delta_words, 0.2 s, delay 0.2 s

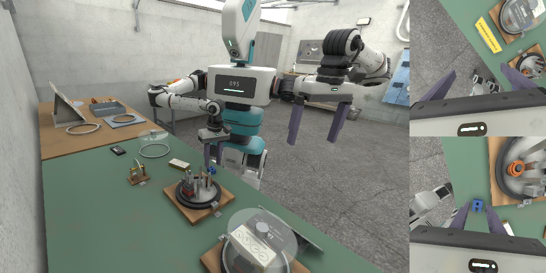R 51 459 730, 0 100 0, -92 0 -40, 46. L 330 228 514, 0 100 0, -98 0 -19, 128. Base. Camera 1363, 1 41 91, 100 -3 0

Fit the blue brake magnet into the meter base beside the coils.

R down 33 away 1 cw 1 open 4 L right 0 B500500500
